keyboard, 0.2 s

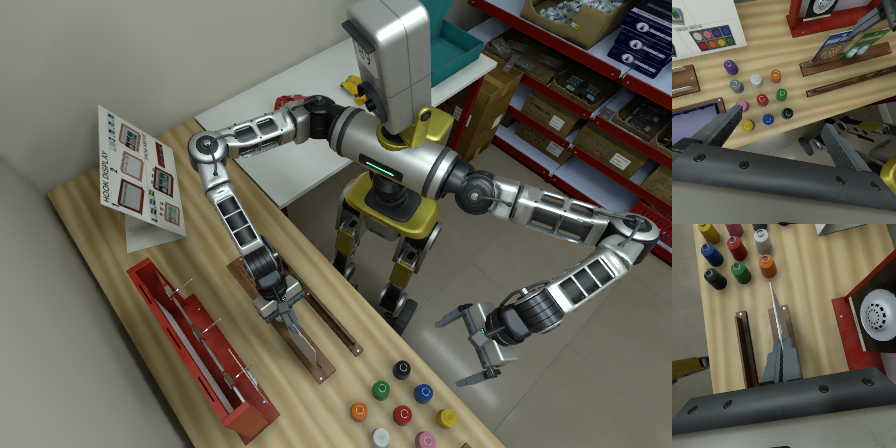R -99 966 313, 31 86 -40, -75 -4 -65, 1. L 244 819 212, -49 86 -10, -21 0 98, 110. Base. Camera 1147, 1 84 54, 100 -1 0

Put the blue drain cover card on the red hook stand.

R> a36 r14 s2 i1 l1 x1
